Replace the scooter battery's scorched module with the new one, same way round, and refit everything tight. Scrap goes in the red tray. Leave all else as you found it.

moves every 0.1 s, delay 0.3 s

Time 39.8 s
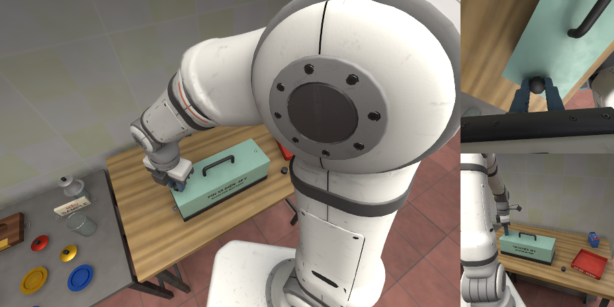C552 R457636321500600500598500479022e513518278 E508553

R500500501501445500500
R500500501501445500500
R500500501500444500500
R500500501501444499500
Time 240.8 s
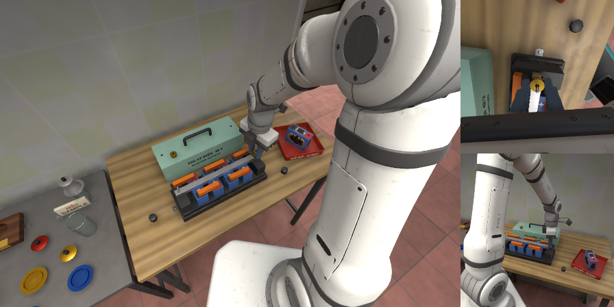C552 R514642355500600500570500428021e529518290 E508553

R500500500500504500500
R500500500500508500500
R500500500500510500500
R500500500500510500500
R500500500500508500500
R500500500500506500500
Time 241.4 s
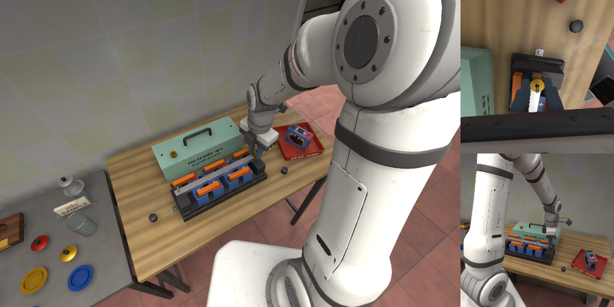C552 R514642355500600500566500425021e529518290 E508553

R500500500500504500500
R500500500500503500500
R500500500500504500500
hold
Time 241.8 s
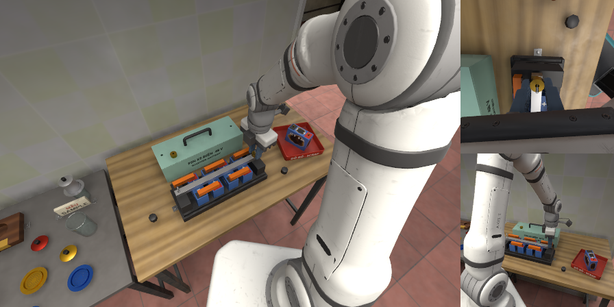C552 R514642355500600500559500419021e529518290 E508553

hold
R500500500500502500515
hold
hold
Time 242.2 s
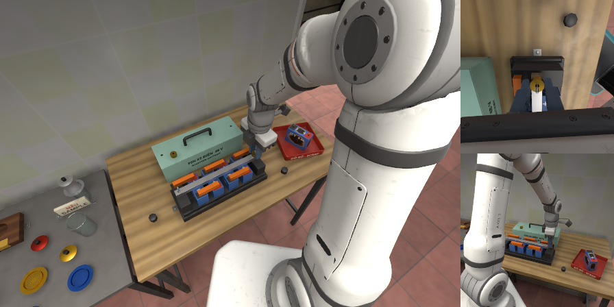C552 R514642355500600500557500418021e529518290 E508553

hold
hold
hold
R500499500
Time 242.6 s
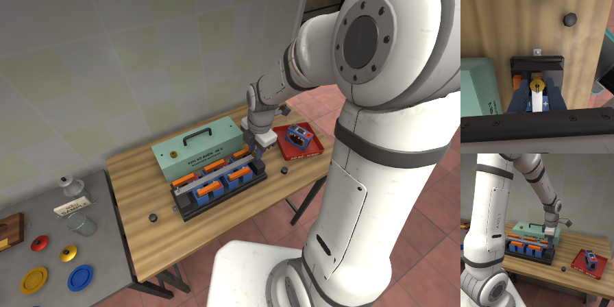C552 R514642355500600500556500417031e529518290 E508553

R500494500
R500487500
R500479499
R500473500
R497470500500498500500
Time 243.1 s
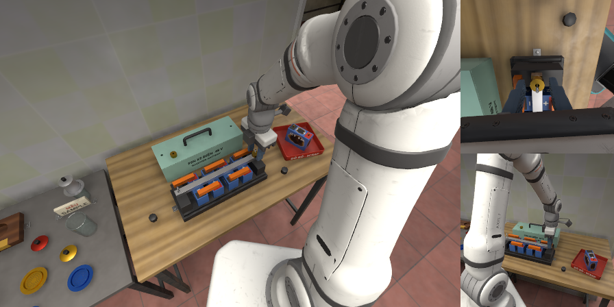C552 R514641355500600500555500417036e529518290 E508553

R492469500500494500500
R478472500500483500500
R464477500500472500500
R454483500500462500500
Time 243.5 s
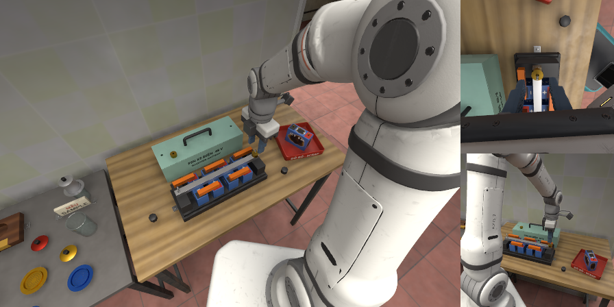C552 R514630355500600500556500417036e531516283 E508553

R450487500500455500500
R448490500500451500500
R448492500500450500500
R449493500500451500500
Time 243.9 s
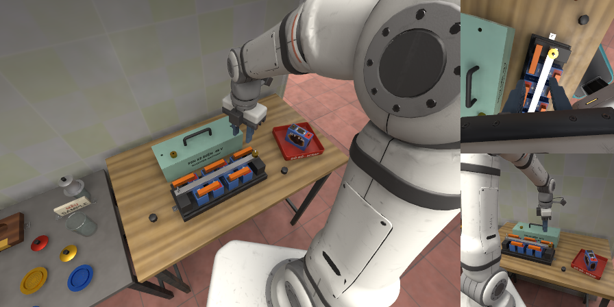C552 R498619355500600500588500452036e527516280 E508553

R449495500499451500500
R448499501499450500500
R449505501500450501500
R452514500500451501500
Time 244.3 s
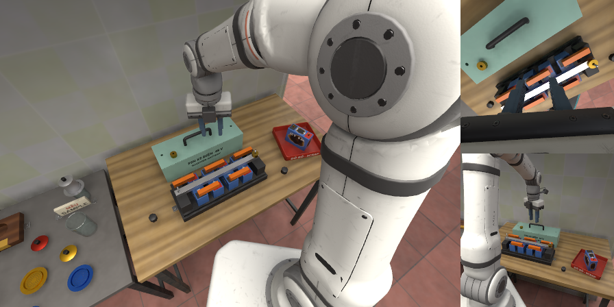C552 R478616355501600500599499515036e521517283 E508553

R458524499500451500500
R469532500500454500500
R481534500500458501500
R492527500500469501500
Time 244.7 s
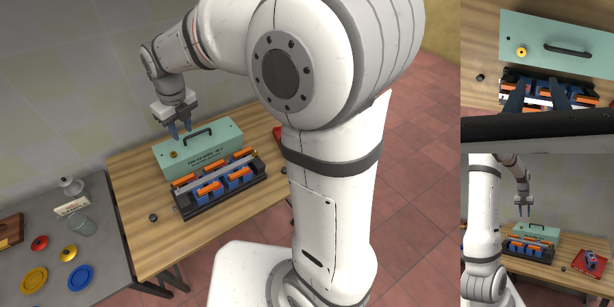C552 R456618355500600500563500578036e510522290 E508553

R498518500500481500500
R500508500500491500500
hold
hold
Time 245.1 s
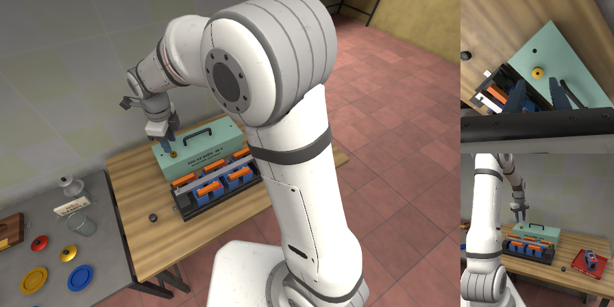C552 R447631355500600500508500600036e502527296 E508553

hold
hold
R500505500
R500510500
R500516501
